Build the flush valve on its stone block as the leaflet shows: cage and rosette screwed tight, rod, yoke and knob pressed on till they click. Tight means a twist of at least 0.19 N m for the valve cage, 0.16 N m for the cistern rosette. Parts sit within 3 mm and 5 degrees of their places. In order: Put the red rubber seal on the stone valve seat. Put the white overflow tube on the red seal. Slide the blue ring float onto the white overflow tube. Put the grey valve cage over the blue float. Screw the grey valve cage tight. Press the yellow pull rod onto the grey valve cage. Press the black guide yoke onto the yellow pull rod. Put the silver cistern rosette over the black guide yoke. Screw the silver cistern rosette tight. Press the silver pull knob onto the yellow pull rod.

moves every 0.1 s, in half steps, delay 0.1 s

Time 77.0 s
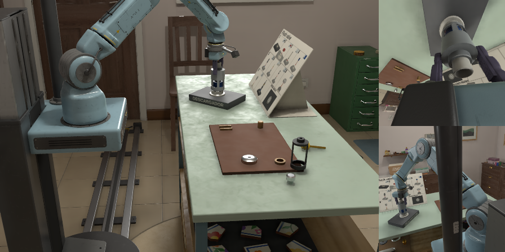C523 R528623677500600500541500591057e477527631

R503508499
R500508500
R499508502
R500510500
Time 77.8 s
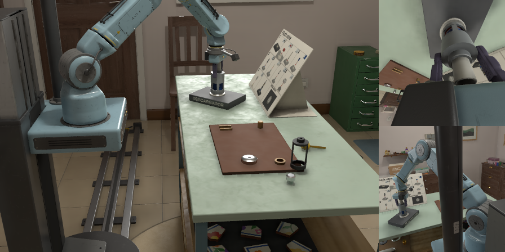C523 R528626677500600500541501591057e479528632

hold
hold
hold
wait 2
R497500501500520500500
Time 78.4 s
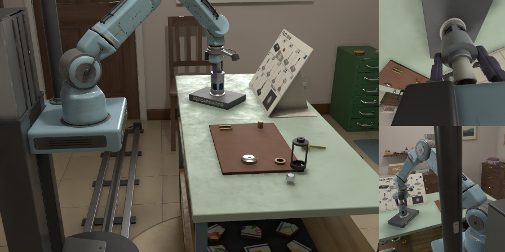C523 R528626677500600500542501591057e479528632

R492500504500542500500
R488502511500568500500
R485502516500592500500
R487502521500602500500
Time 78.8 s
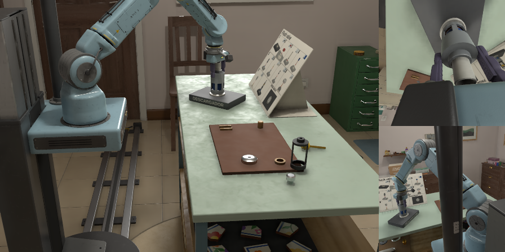C523 R525626679500600500579500562057e475527636

R490502524498606499500
R496502526498606499500
R502502528498608499500e474518551
R508502528500610500500e476522551
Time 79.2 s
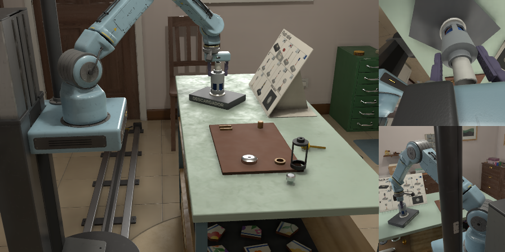C523 R523626684500600500599500487057e469529646

R514502528500608500500
R520504523500608500500
R525504520500608500500
R529504515500608500500
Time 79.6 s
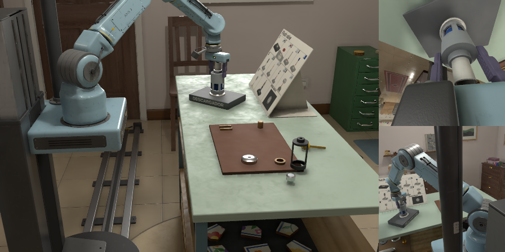C523 R526626689499600500558500419057e465534655

R532504510498604499500
R534504504498606499500
R536504499498608499500e499540531
R534504492499606497500e497538530
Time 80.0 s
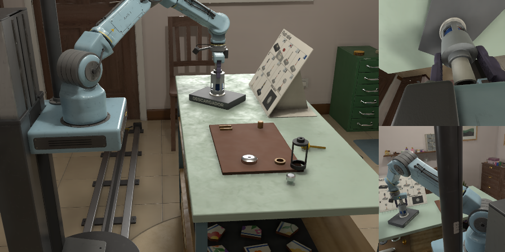C523 R532626690498600500482500402057e464542661

R533504487499606497500
R531504482498606499500
R526504477498606499500
R521504473499608497500
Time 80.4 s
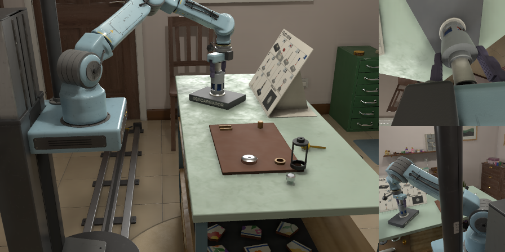C523 R536626687498600501417499445057e464548665

R517504472497606497500
R511504470496604499500e489526522
R506504473498596499500e487526523
R503504476498578499500
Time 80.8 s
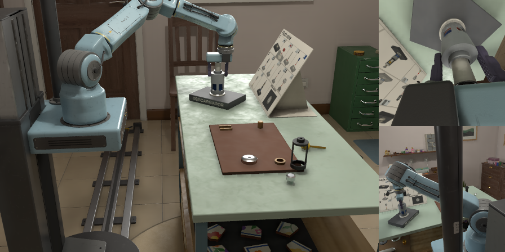C523 R537627682499600501402499518057e461552670

R503502484499552497500
R505502489499528497500
hold
hold
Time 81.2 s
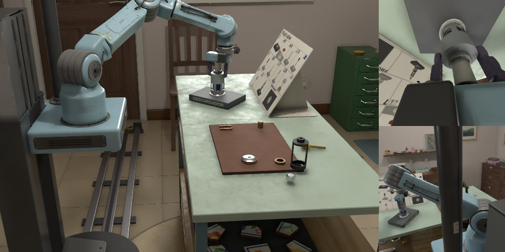C523 R537627680499600501409499542057e459553671

hold
hold
R502500501500500500500
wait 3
R500500500
hold
hold
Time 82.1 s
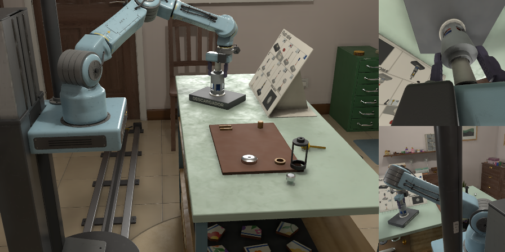C523 R537627680499600501409499542057e459553671

hold
R500500500500500500515
hold
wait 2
R501500503500494500500
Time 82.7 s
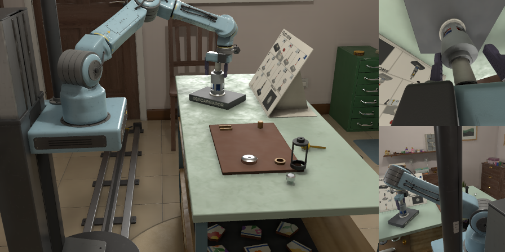C523 R537627680499600501409499542072e459553671

R507502504498474499500
R510502507498452499500
R510502516500424500500
R504500526502402501500
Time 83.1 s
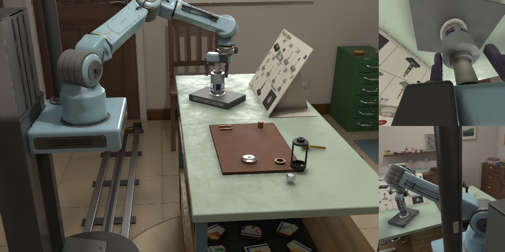C523 R538627682500600500402500517072e462552669

R497500530502392501500
R491498529502392501500
R483498526502394501500e502482488
R480498523503394499500
